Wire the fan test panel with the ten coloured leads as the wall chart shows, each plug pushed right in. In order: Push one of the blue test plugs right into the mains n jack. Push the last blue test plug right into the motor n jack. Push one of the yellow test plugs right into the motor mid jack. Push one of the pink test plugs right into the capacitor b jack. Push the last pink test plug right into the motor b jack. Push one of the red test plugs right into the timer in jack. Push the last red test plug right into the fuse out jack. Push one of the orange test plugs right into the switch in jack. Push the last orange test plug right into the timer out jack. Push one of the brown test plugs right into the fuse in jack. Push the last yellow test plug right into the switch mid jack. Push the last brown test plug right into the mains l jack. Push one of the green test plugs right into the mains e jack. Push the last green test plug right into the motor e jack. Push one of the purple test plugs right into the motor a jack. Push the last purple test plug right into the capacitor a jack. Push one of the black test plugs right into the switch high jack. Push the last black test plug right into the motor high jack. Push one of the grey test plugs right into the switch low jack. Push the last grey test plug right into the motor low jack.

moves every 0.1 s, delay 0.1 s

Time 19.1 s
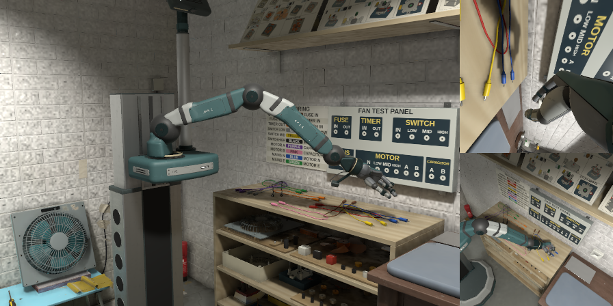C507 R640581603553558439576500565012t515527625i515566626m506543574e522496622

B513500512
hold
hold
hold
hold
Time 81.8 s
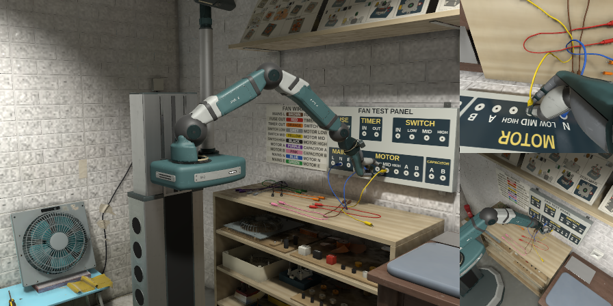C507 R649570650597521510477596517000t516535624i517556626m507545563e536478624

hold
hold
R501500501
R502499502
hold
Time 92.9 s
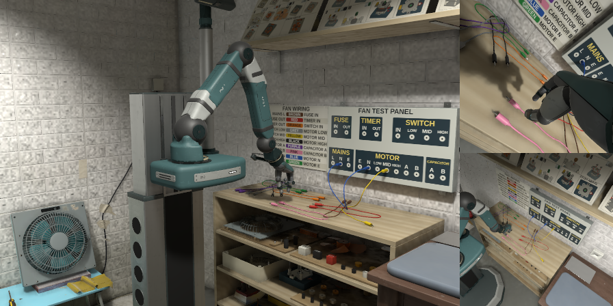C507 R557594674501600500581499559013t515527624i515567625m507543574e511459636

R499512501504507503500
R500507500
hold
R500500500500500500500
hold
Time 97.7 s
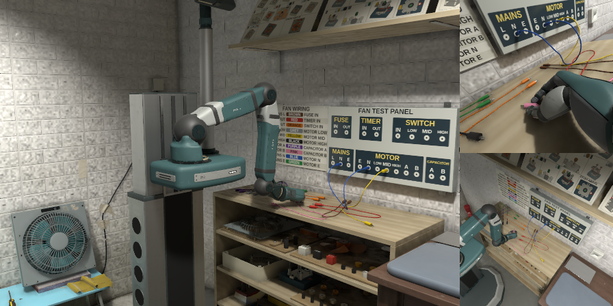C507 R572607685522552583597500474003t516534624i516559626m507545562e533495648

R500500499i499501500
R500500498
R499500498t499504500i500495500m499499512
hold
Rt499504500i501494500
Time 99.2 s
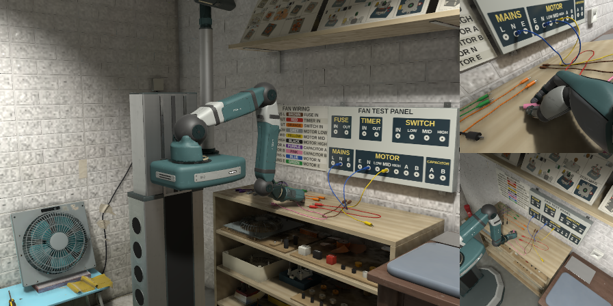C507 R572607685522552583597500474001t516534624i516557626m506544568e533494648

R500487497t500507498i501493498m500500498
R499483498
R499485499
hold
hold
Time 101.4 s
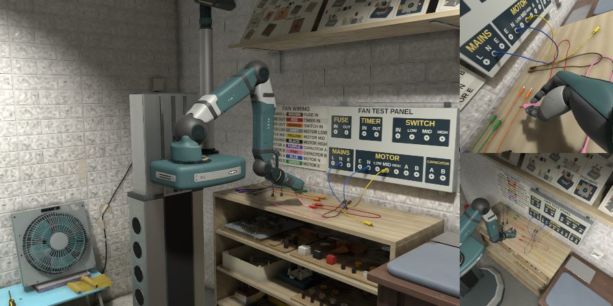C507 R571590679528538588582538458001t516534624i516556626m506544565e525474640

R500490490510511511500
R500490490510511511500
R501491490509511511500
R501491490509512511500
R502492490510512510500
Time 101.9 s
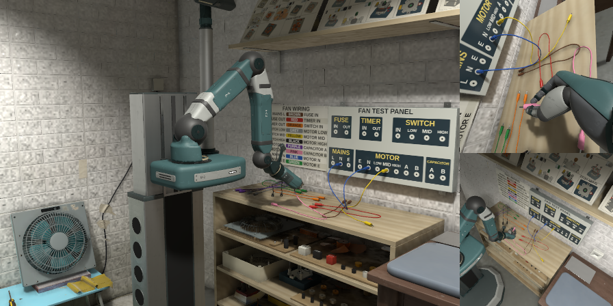C507 R572584673539529587562562452001t516534624i516556626m506544565e521466636

R503492490510512510500
R503492490509513510500
R502492489509513510500
R500492488509513510500
R500492489509513510500
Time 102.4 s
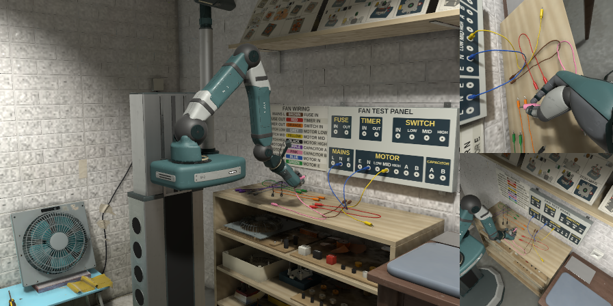C507 R573580667555522581536581454001t516534624i516556626m506544565e516460631

R501492489509513509500
R502492490509513509500
R501493492507511508500
R501495494505508506500
R501497496503505503500
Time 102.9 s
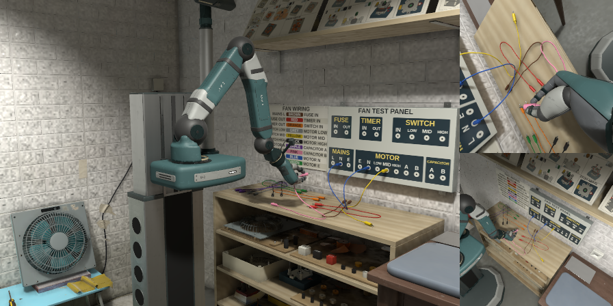C507 R574575662569520570511592462001t516534624i516556626m506544565e510455627

hold
hold
hold
B503500500
B510500500
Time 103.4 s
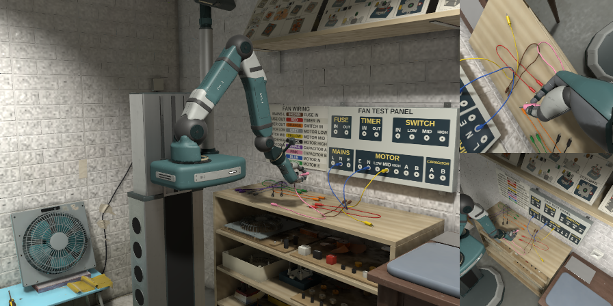C507 R575575661571520567507593464001t516534624i516556626m506544565e509454626

B521500500
B532500499
B542500499
B550500498
B557500498
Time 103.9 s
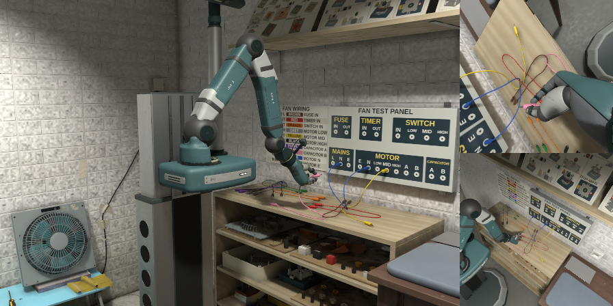C507 R585575649571520567507593464001t516534624i516556626m506544565e518454616

B562500498
B565500499
B566500499
B566500499
B564500499
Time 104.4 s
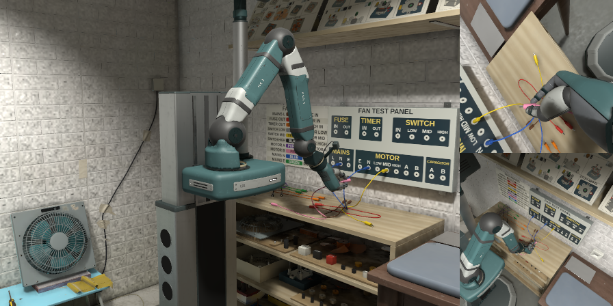C507 R609575623572520567507593464001t516534624i516556626m506544565e541454591

R499500500 B560500499
B554500499
B546500499
B536500499
B526500500
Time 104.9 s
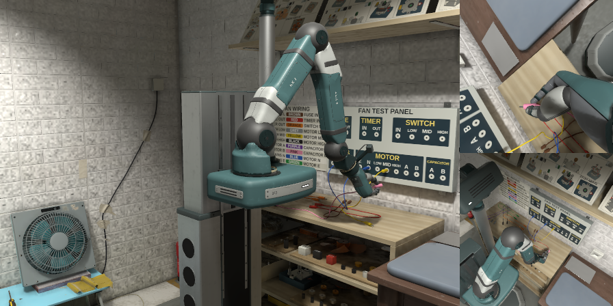C507 R628575600572520567507593464001t516534624i516556626m506544565e562454568

B516500500
hold
hold
hold
hold
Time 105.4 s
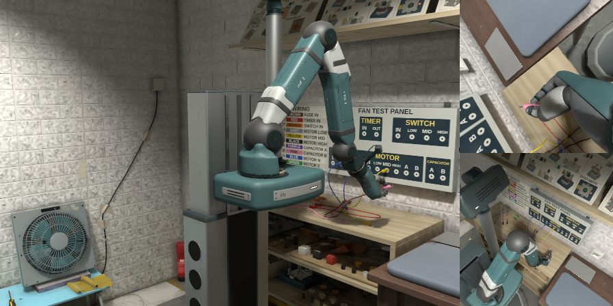C507 R632575596572520567507593464001t516534624i516556626m506544565e567454562

hold
hold
R503495493502504499500
R508490484505508499500
R512486475507511498500
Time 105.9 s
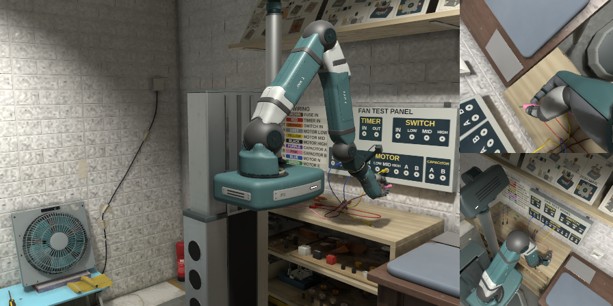C507 R633573594574518564506594466001t516534624i516556626m506544565e567453562

R515482470508513496500
R518481467509514494500t501509498
R519481466509514492500t501510497i502491497m500500499
R520482467509512490500t501511496i502490496
R520483470508511487500t501512496i502488496
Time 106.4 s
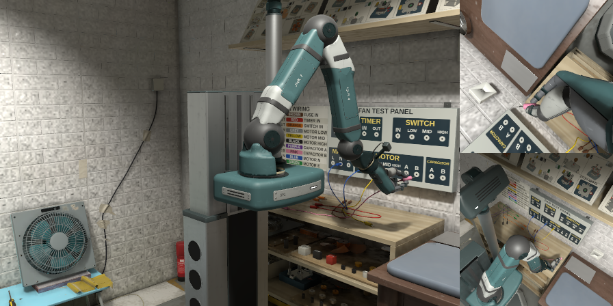C507 R642563577589501546510597480001t516535624i516556626m506545564e565451555

R520484473506509485500t501514496i502486495m500501499
R520485474505507483500t501515495i502485494
R521485474504507482500
R523484473504507483500
R526481469503508485500
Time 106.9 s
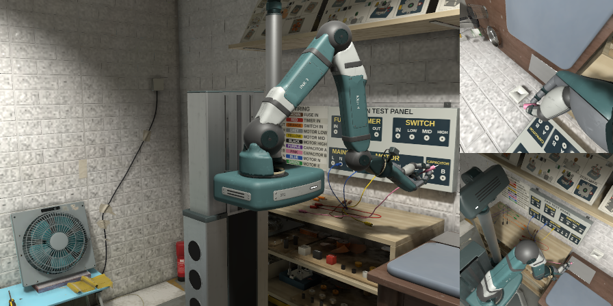C507 R654553563590470532536593487000t516535624i516556626m506545563e574456550

R528478465501508489500
R529477465501508493500
R528477466501508497500
R523480471500506499500
R517484477500505500500
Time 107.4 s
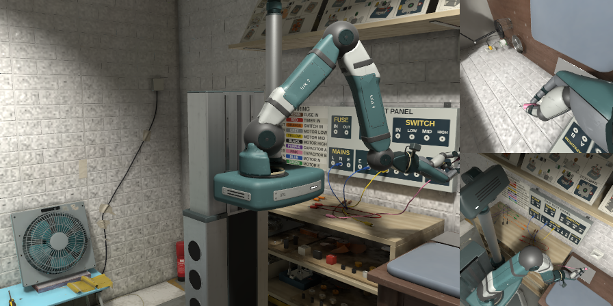C507 R669541545588456518547587483000t516535624i516556626m506545563e577457543

R510491487t501513496i502488496
R504497495t500508498i501492498
Rt500506498i501494498
R499500499m500499500
Rm500499501
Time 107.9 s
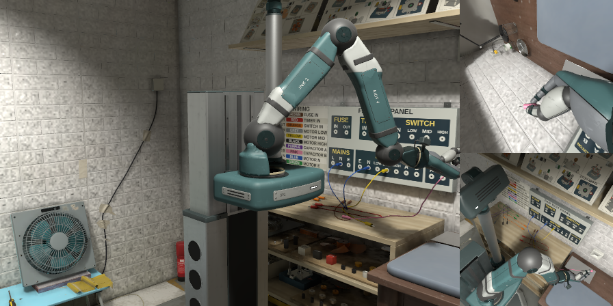C507 R672538541589456516546587481001t516535624i516557626m506545563e575456541

hold
hold
R500500499
hold
hold
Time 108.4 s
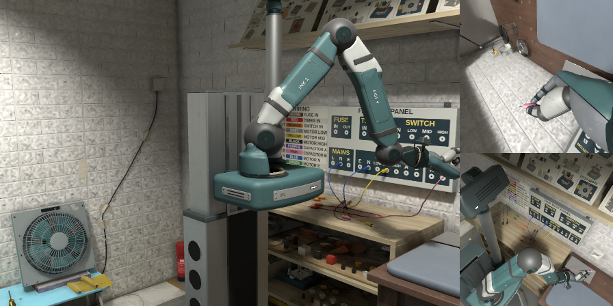C507 R672538540589456515546587481001t516535624i516557626m506545564e575456541

hold
hold
R501504511500498500500
R503509523500495500500
R505514535500493500500
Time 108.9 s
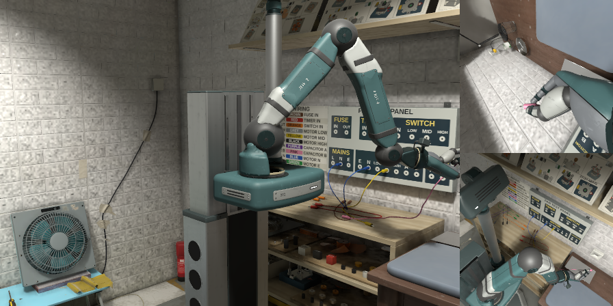C507 R673539543588456517547587482001t516535624i516557626m506545564e576456542

R505517543500492500500
R501520548500491500500t501508498i501492498
R496522549499490500500t501509497i501491497
R487524546499490501500t501508498i501492498m500500499
R480524542497491502500t500507498i501493498
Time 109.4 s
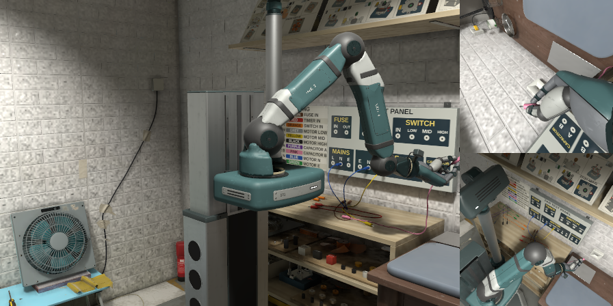C507 R673549567584456531549587489000t516535624i516557626m506545564e583464551

R481519533492492504500
R487513525487492506500
R492508518484493507500
R495505513483493507500m500500501
R498503510483494507500
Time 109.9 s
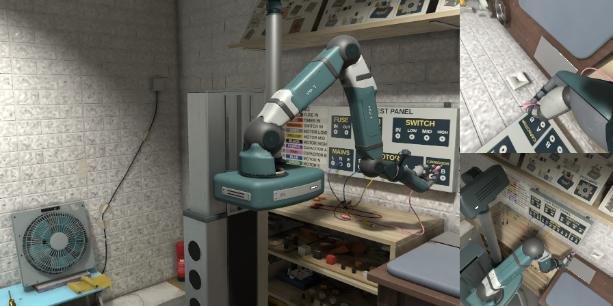C507 R666558582582473550542588478001t516535624i516557626m506545563e583465557

R500502509483493507500
R501501509484493508500
R501500508484493508500
R502500508484492507500
R504501509485491507500
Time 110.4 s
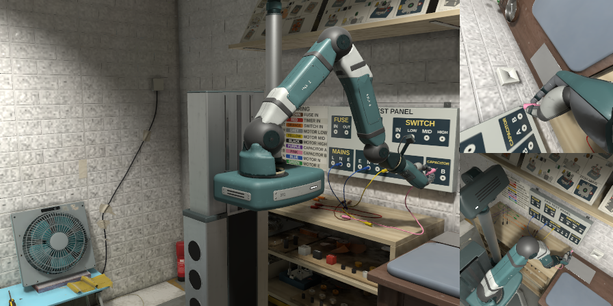C507 R666560587576502565535583456001t516535624i516557626m506545564e576459557

R506502510485491508500
R508501511485490508500
R510502513486490507500
R514503515487489507500
R522504519487489508500
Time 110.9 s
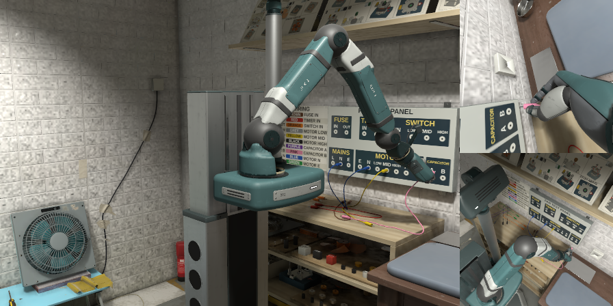C507 R669563594561531573534574441001t516535624i516557626m506545564e574457557

R527505522488488508500
R525508520490490506500
R521510516493492504500i501492497
R513510510496496502500
R506508505
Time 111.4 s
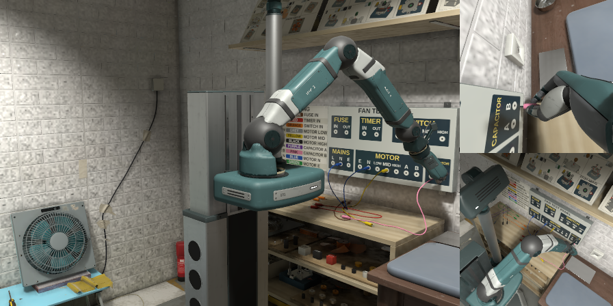C507 R681567604543550575537566435001t516535624i516557626m506545564e582465561

R502505502500500500500i501493498
hold
hold
hold
R501499501502502500500
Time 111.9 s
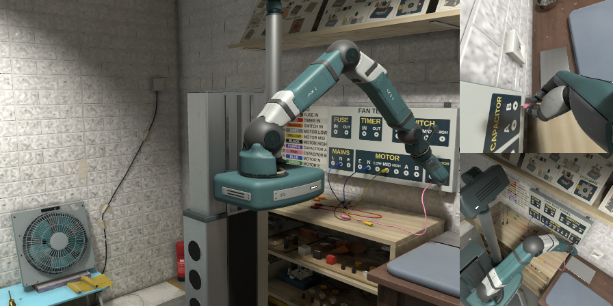C507 R682569605542551575537566435001t516535624i516557626m506545564e584467562

R503499502504504500500
R504499502
R503500502t500506498i501493498m500500501
R502500502
R502500502
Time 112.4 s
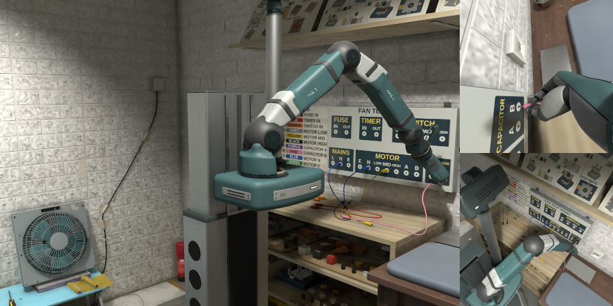C507 R684569606545548575535568435001t516535624i516557626m506545564e584468563

R502499501i501494498
R501499501
hold
hold
R501500500
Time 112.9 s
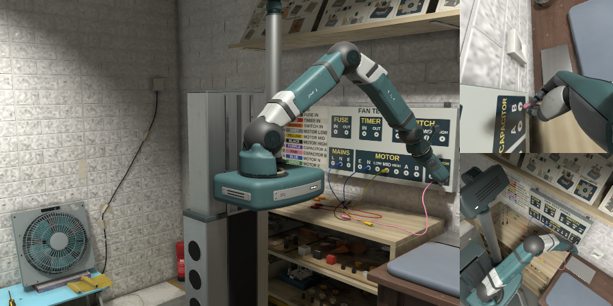C507 R684569607545548575535568436001t516535624i516557626m506545565e585469563

hold
hold
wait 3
R501500501
R502500502
hold
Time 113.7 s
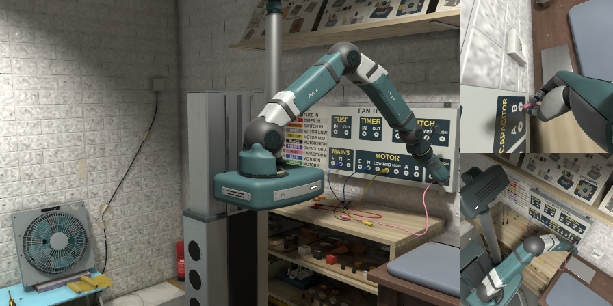C507 R685569607545548575535568436001t516535624i516557626m506545565e585469563

R502499502i501492497
Rt502507498i502491497
Rt502509498i502490497m500500499
Rt502510497i502490496m500500498
Rt502511497i501488496
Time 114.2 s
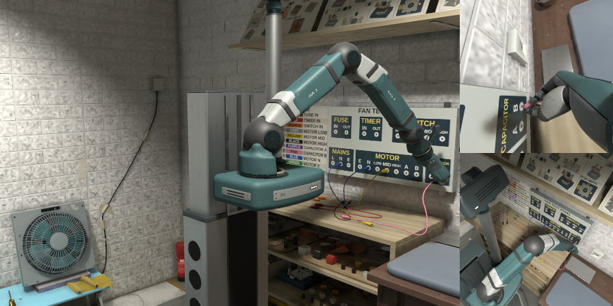C507 R685569607545548575535568436000t515535624i516557626m506545565e585469563

Rt502511496
Rt503513496i502487495
R502500501i503485495
hold
R503500502t503513495
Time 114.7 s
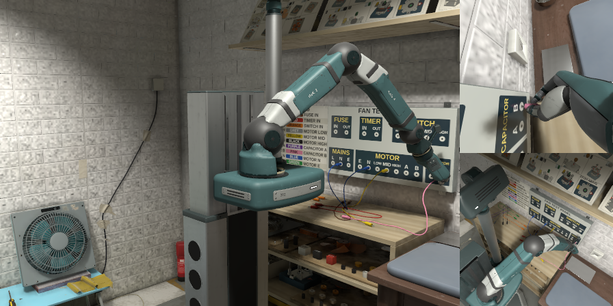C507 R685569607545548575535568436000t515536624i516556626m506545563e585469563

hold
hold
hold
R501500503
R501501504t503513496i501484493
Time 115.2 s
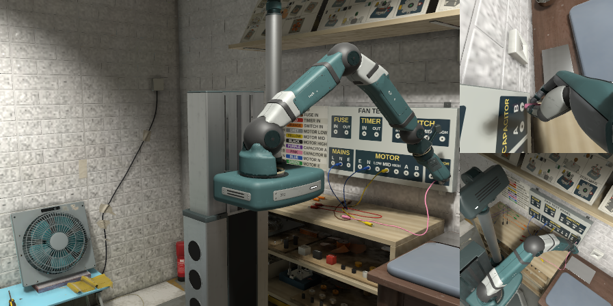C507 R685569607545548575535568436000t516537623i517556626m506545563e585469563

hold
R502502502
R503501501t504515495i503485494
R503500500
R503499500
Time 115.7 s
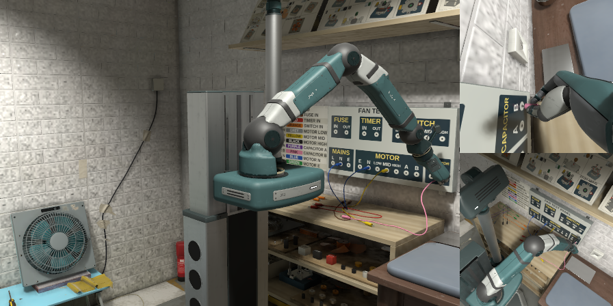C507 R685569607545548575535568436000t515536624i516556625m506545563e585470563

hold
R501500501
R500499502
R500500502
R501501501
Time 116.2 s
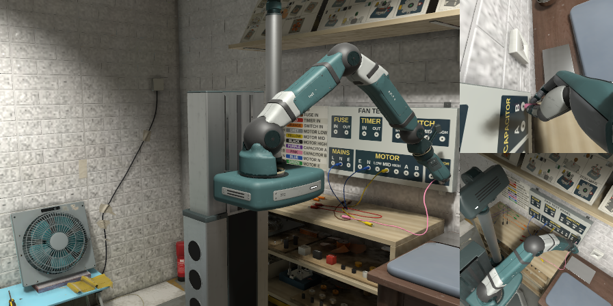C507 R685568608545548575535568436000t516536624i517556626m506545563e585469563

hold
hold
R500500500
hold
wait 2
Rt503512496i501487495
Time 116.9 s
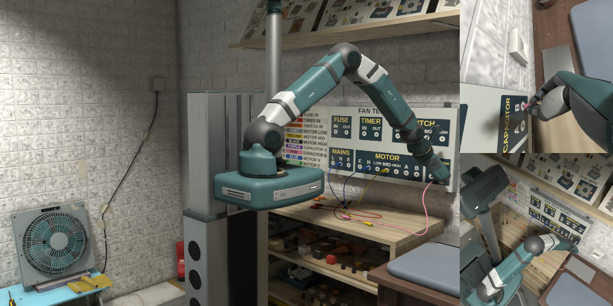C507 R685569608545548575535568436000t517536624i517556626m506545563e585469563

Rt501505498i500494498
Rt500499500i500501500
Rt500497500i501503500
Rt500496500i500504500
Ri500503500
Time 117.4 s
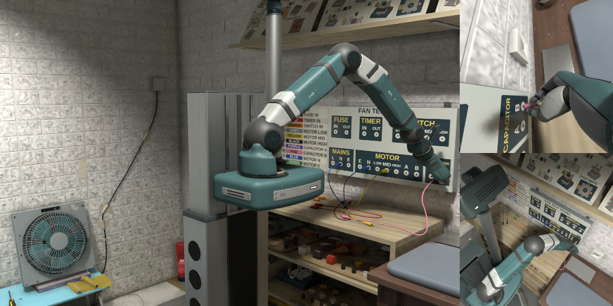C507 R686569608545548575535568436003t516533624i517558626m506545563e585469563

Rt500499500i500504500m500500502
Ri499503500m500499505
Rt499500501m500499504
R498501499499498498500m500499507
R497501497498496495500
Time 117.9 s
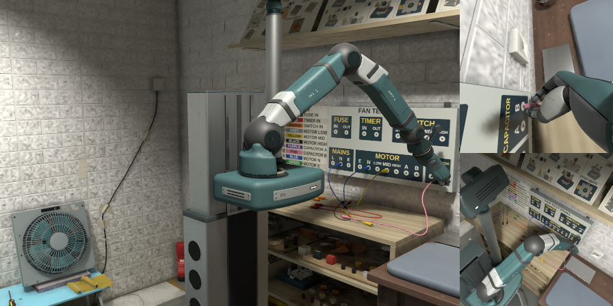C507 R685569608545548575535568436007t516531624i516563626m506544567e585469563

R496501496498495493500m500500505
R494501496498495492500
R494501496498495492500m500500502
R495501497498496493500
R497501498499498496500
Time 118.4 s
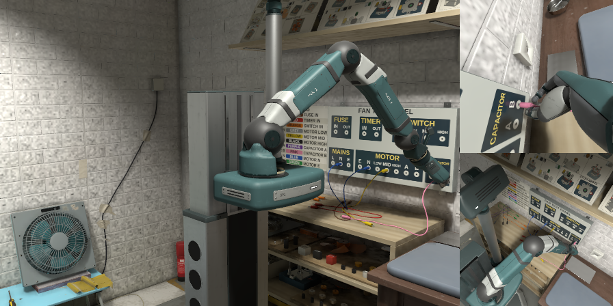C507 R683569606544545577550560437007t515531625i516563626m506543574e584468562

hold
hold
Rt500505500i500496500
Rt500506500i500494500
R500500501t500506500i501494500
Rt500506500i501494500
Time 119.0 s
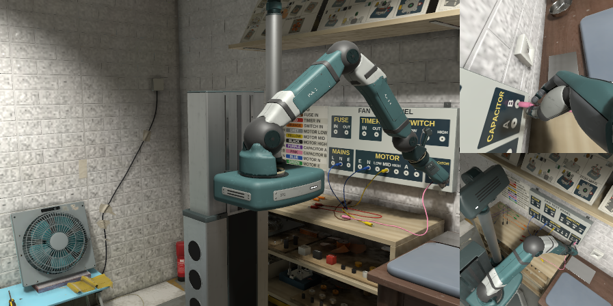C507 R682570606544545578552558437002t515534625i516560626m506543574e584468562

Rt500503499i500496499
Rt501509496i501490496m500500499
Rt501507497i501492497m500500497
Rt501509498i501492498
R501500501t501508498i501493498m500500497
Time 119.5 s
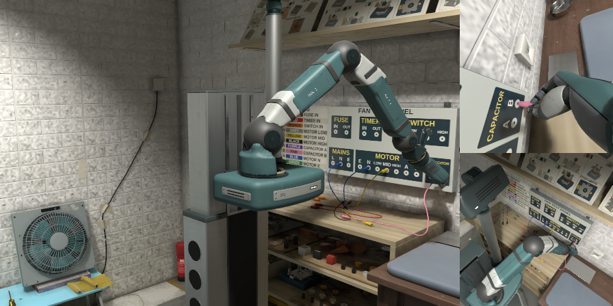C507 R682570606544545578551558437000t515538624i516556625m506543573e584468562

R502500502t501509497i501491497
R504499503t502510497i502490497m500501498
R505499504500499499500t502510497i502489496m500501498
R506499505
R508498507t502506498i501493497
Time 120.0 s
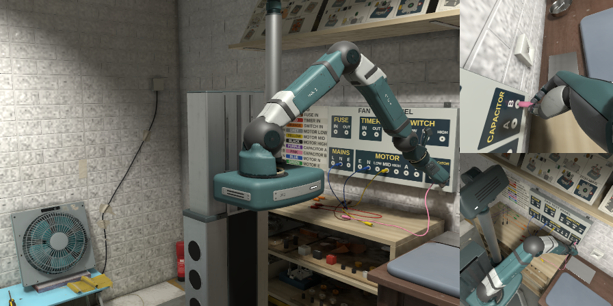C507 R683570606544545578552558437000t514539624i516556626m506544569e585468562

R509498508
R510498509
R510498509
R508499507
Rt509509498i502490497m500499500
